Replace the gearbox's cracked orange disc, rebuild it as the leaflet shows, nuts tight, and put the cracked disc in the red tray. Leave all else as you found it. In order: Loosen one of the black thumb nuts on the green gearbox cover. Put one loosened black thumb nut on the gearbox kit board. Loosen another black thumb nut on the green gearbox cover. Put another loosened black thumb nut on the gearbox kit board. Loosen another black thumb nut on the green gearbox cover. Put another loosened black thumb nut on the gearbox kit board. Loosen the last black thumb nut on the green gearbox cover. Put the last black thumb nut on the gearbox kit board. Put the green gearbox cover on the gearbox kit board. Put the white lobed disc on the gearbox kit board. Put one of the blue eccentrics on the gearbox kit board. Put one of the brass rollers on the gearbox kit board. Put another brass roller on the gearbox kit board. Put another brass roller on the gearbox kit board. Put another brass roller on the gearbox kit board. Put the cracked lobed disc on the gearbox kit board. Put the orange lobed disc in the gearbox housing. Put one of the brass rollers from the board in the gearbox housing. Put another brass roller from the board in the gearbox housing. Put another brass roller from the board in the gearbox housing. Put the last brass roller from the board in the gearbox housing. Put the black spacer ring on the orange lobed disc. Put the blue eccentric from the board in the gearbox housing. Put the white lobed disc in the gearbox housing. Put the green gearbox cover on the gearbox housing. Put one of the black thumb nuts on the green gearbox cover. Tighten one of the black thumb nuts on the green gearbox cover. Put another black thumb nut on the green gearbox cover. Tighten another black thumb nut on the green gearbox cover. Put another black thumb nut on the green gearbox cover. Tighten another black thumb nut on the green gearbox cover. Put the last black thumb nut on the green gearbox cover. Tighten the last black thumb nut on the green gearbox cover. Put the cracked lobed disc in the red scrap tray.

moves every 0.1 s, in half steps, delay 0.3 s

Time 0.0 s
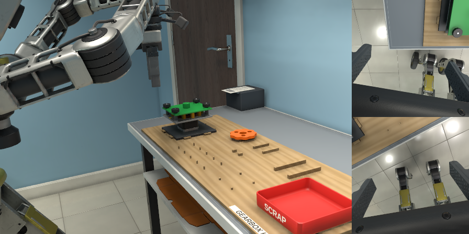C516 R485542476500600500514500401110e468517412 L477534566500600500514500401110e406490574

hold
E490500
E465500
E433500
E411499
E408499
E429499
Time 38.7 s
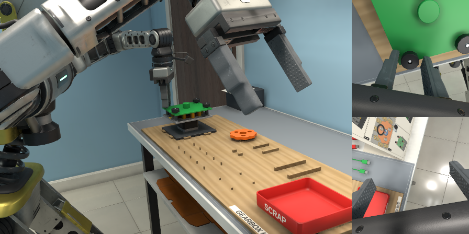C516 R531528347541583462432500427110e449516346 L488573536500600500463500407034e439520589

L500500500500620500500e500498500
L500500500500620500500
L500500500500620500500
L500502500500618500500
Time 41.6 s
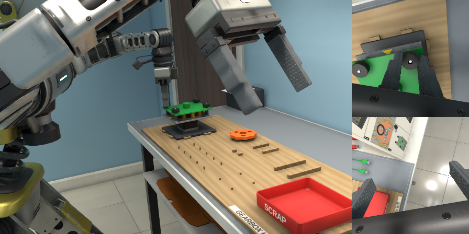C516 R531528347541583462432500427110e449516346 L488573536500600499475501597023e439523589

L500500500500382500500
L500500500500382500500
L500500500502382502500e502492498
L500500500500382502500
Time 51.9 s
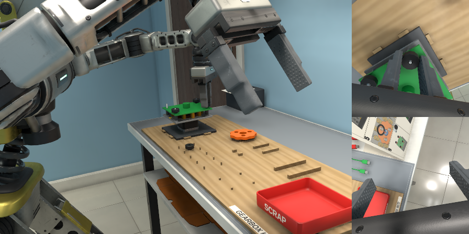C516 R531528347541583462432500427110e449516346 L520574528500600500491500400025e463523572

L500500500500382500500
L500500500500382500500
L500500500500382500500e500490498
L500500500500382500500
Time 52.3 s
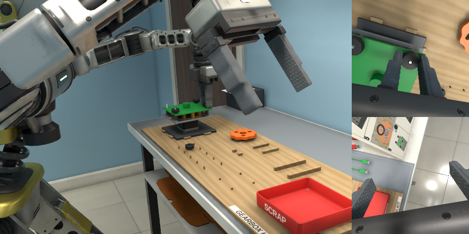C516 R531528347541583462432500427110e449516346 L520574528500600500570500428025e463521571

L500500500500382500500
L500500500500382500500
L500500500500384500500e500492498
L500500500500408500500
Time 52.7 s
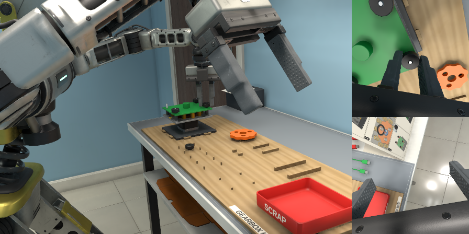C516 R531528347541583462432500426110e449516346 L520574528500600500600500507025e463520571

L500500500500454500500
hold
hold
L500500500500504500515
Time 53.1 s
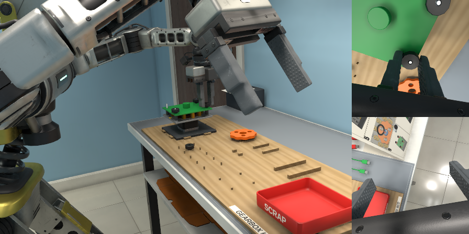C516 R531528347541583462432500426110e449516346 L520574528500600500583500556025e462519571

L500500500500518500510
L500500500500556500500
L500500500500596500500e502506500
L500500500500616500500
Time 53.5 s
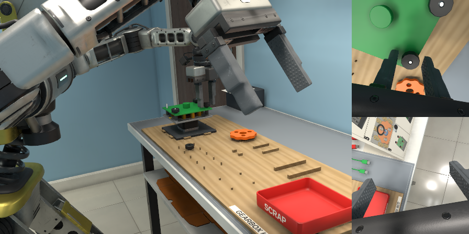C516 R531528347541583462432500427110e449516346 L520574528500600500586500551034e462519571

L500500500500618500500e500502500
L500500500500618500500
L500500500500620500500
L500500500500620500500
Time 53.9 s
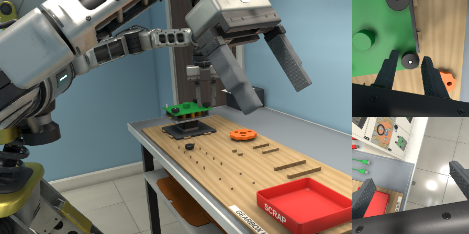C516 R531528347541583462432500427110e449516346 L520574528500600500597500477035e463520571

L500500500500620502500e500502500
L500500500500620500500
L500500500500620500500
L500500500500618500500e500502500
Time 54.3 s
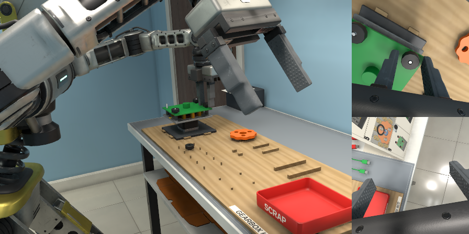C516 R531527347541583462432500426110e449516346 L520574528500600500544500410035e463522571

L500500500500618500500
L500500500500620500500
L500502500500620500500
L500500500500620500500e500500500
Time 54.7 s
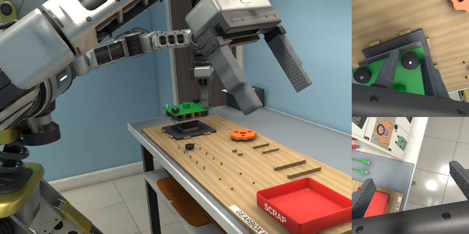C516 R531528347541583462432500427110e449516346 L520573528500600500449500414035e463523572

L500500500500620500500
L500498500500620500500
L500500500500618500500
L500500500500618500500e500500500
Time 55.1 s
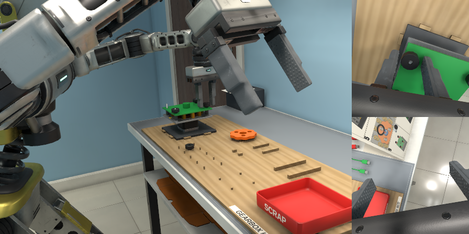C516 R531527347541583462432500426110e449516346 L520573528500600500403500474035e463524572

L500500500500620500500
L500500500500620500500
L500502500500620500500
L500500500500620500500e500500500
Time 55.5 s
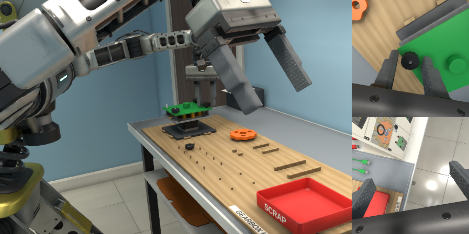C516 R531528347541583462432500426110e449516346 L520573528500600500425500566035e463525572

L500500500500618500500
L500498500498618500500
L500502500498612500500
L500500500500572500500e500500500
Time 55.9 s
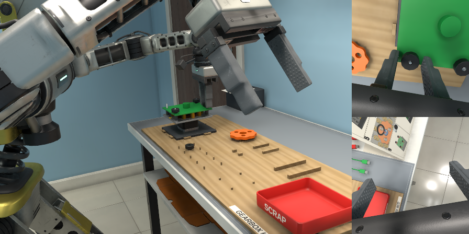C516 R531528347541583462432500427110e449516346 L520574528500600500503500600035e463526572

L500500500
hold
hold
L500500500500500500480
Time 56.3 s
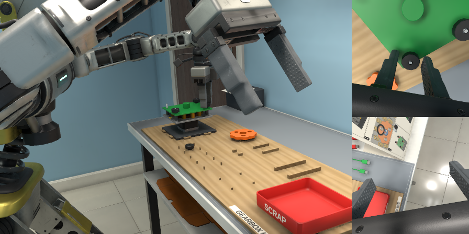C516 R531528347541583462432500426110e449516346 L520574528500600500544500590035e463526572

hold
hold
hold
L500500500500492500500
L500500500500450500500
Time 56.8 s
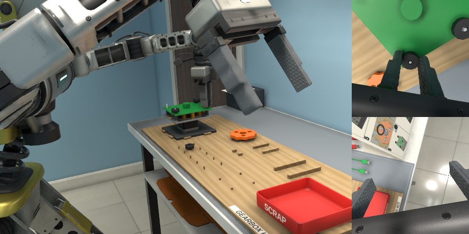C516 R531528347541583462432500427110e449516346 L520574528500600500544500590025e463526571

L500500500500406500500e496492502
L500500500500384500500
L500500500500380500500
L500500500500380500500
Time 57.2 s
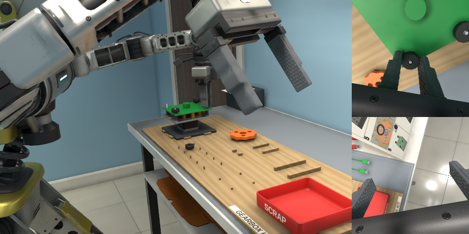C516 R531528347541583462432500427110e449516346 L520574528500600500511500599025e463526571

L500500500500380500500e500494500
L500500500500380500500
L500500500502380500500
L500500500502380500500
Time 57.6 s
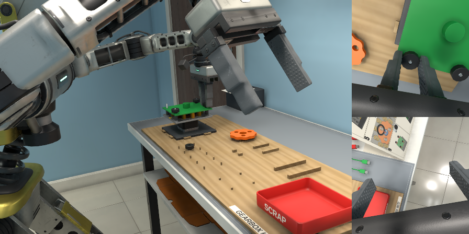C516 R531527347541583462432500426110e449516346 L520574528500600499430500571025e463525572

L500500500500380500500e498490500
L500500500500378500500
L500500500500378500500
L500500500500380500500
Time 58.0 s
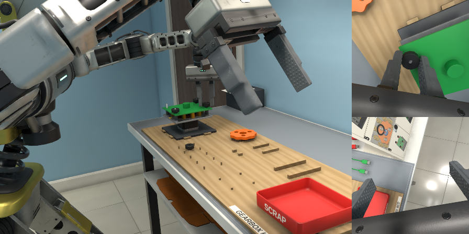C516 R531528347541583462432500427110e449516346 L520573528500600500400500491025e463524572

L500500500500380500500e502494498
L500500500500380500500
L500500500500380500500
L500500500500380500500e500490498
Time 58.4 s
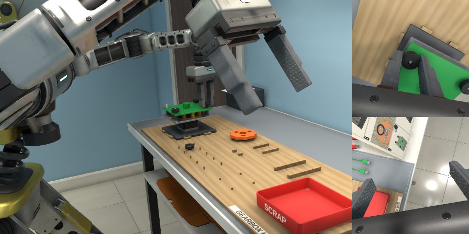C516 R531527347541583462432500426110e449516346 L520573528500600500444500417025e463523572

L500500500500380500500
L500500500500378500500
L500500500500378500500
L500500500500380500500e500492498
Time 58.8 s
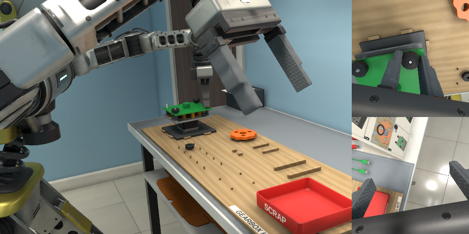C516 R531528347541583462432500427110e449516345 L520573528500600500518500402025e463522572

L500500500500380500500
L500500500500380500500e500492498
L500500500500380500500
L500500500500380500500e500492498
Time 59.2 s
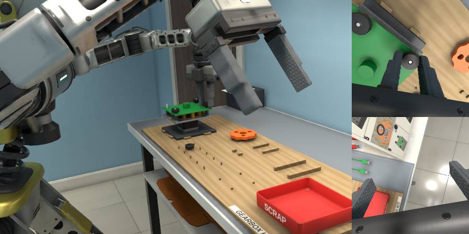C516 R531528347541583462432500427110e449516346 L520573528500600500592500462025e463521571

L500500500500388500500
L500500500500428500500
L500500500500472500500
hold
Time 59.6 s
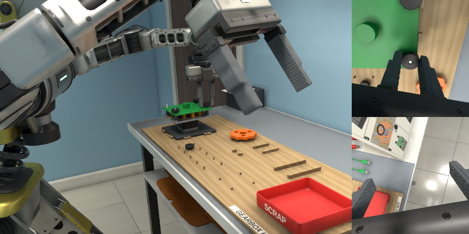C516 R531528347541583462432500427110e449516346 L520573528500600500589500545025e462519571

hold
L500500500500506500514
L500500500500518500509
L500500500500556500500e500500500
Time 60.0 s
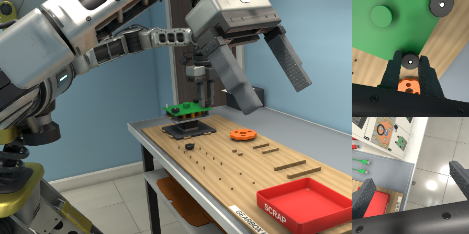C516 R531528347541583462432500426110e449516346 L520573528500600500583500556025e462519571

L500500500500594500500
L500500500500614500500
L500500502500620502500e500504500
L500500502500620502500
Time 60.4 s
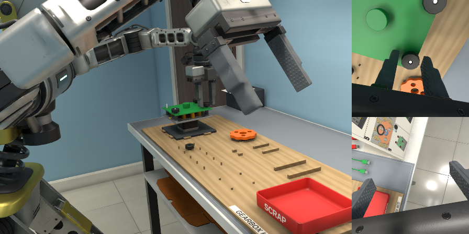C516 R531528347541583462432500426110e449516346 L520573528500600500595500530034e463520571

L500500500500620500500
L500500500500620500500e500506502
L500500500500620500500
L500500498500618500500
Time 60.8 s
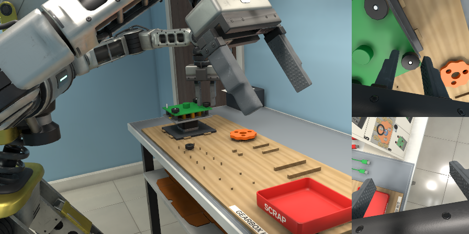C516 R531528347541583462432500427110e449516346 L520573528500600500584500446034e463521571

L500502500500618500500e500502500
L500500500500620500500
L500498500500620500500
L500500500500620502500
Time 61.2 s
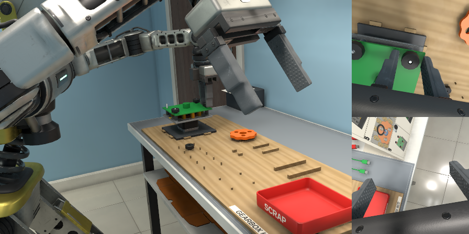C516 R531528347541583462432500427110e449516346 L520573528500600500513500401034e463522571

L500500500500620500500e500500500
L500500500500620500500
L500500500500618500500
L500502500500618500500
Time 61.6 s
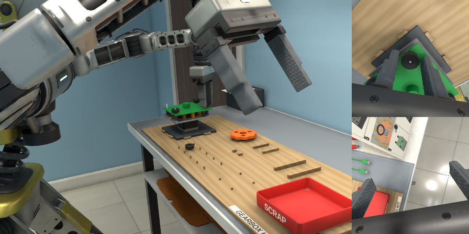C516 R531528347541583462432500426110e449516346 L520573528500600500424500435034e463524572

L500500500500620500500e500500500
L500500500500620500500
L500498500500620500500
L500502500500620500500
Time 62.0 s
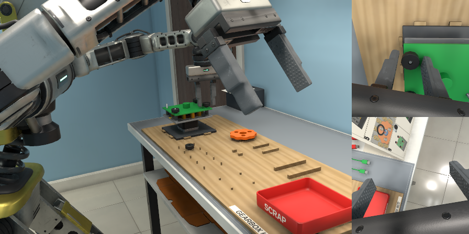C516 R531528347541583462432500426110e449516346 L520573528500600500402500517034e463525572

L500500500500618500500e500500500
L500500500500618500500
L500498500500620500500
L500502500500620500500e500500500
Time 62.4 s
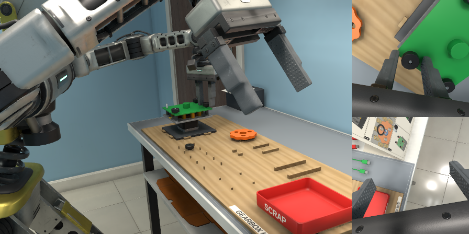C516 R531528347541583462432500426110e449516346 L520573528500600500450500587034e463526572

L500500500500612500500
L500498500500570500500
L500500500500526500500
hold
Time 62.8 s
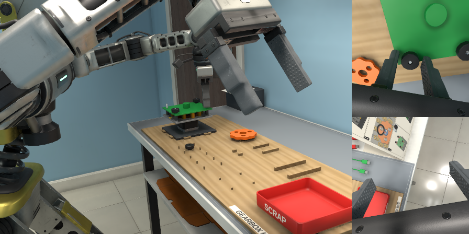C516 R531528347541583462432500427110e449516346 L520573528500600500524500597034e463526572

hold
L500500500500500500480
hold
hold
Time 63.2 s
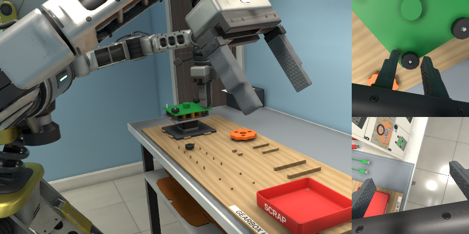C516 R531528347541583462432500427110e449516346 L520573528500600500544500590034e463526572

hold
L500500500498492500500
L500500500500450500500
L500500500500406500500
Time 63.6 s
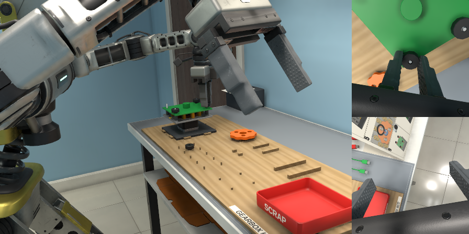C516 R531528347541583462432500426110e449516346 L520573528500600500544500590023e463526572

L500500500500384500500e500496500
L500500500500380500500
L500500500500380500500
L500500500500380500500e498492500
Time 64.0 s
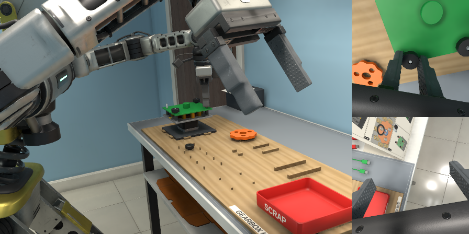C516 R531527347541583462432500426110e449516346 L520573528500600500489500599023e463526572

L500500500500380500500
L500500500500380500500
L500500500500380500500
L500500500500378500500e500494500
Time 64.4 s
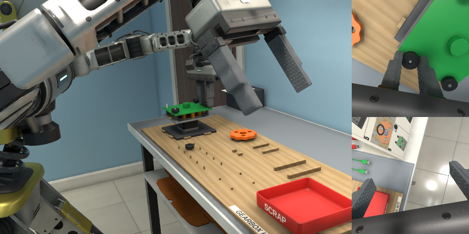C516 R531528347541583462432500427110e449517346 L520573528500600500411500545023e463525572

L500500500500378500500
L500500500500380500500e498490500
L500500500500380500500
L500500500500380500500
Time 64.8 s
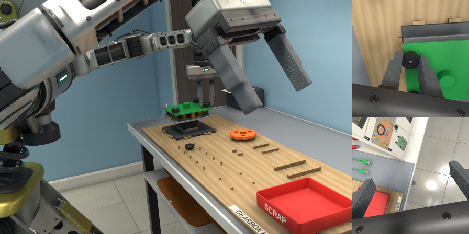C516 R531527347541583462432500426110e449516346 L520573528500600500405500469023e463524572

L500500500500380500500e502496498
L500500500500380500500
L500500500500378502500e500492498
L500500500500378502500
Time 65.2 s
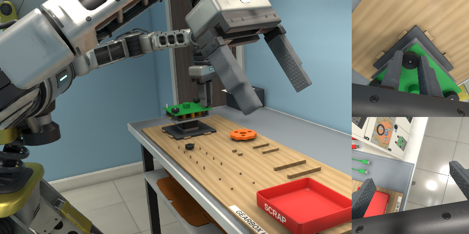C516 R531527347541583462432500426110e449516346 L520573528500600500463500407023e463523572

L500500500500380500500
L500500500502380500500e500492498
L500500500500380500500
L500500500500380500500
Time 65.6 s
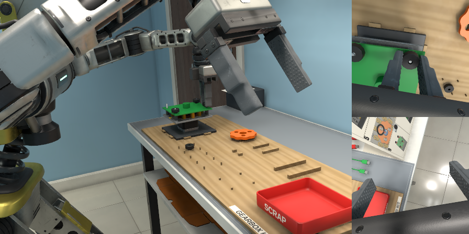C516 R531528347541583462432500427110e449516346 L520573528500600500549500413023e463522572

L500500500500380500500e500490498
L500500500500380500500
L500500500500380500500
L500500500500386500500e500492498
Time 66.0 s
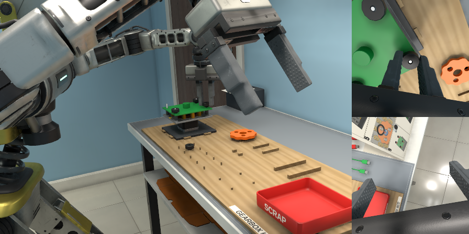C516 R531527347541583462432500426110e449516346 L520573528500600500600500493023e462520571

L500500500500428500500
L500500500500474500500
L500500500500496500500
hold
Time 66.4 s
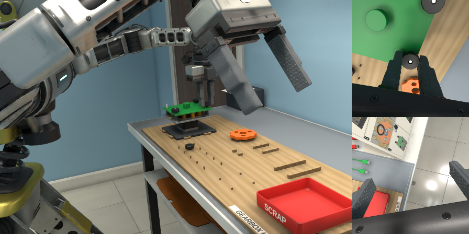C516 R531528347541583462432500427110e449516346 L520573528500600500584500555023e462519571

L500500500500500500514
L500500500500504500511
L500500500500518500500
L500500500500556500500
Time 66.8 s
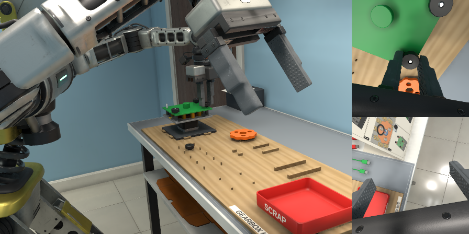C516 R531528347541583462432500427110e449516346 L520573528500600500583500555035e462519571

L500500500500596500500
L500500500500614500500e500502500
L500502500500618500500
L500500500500620500500
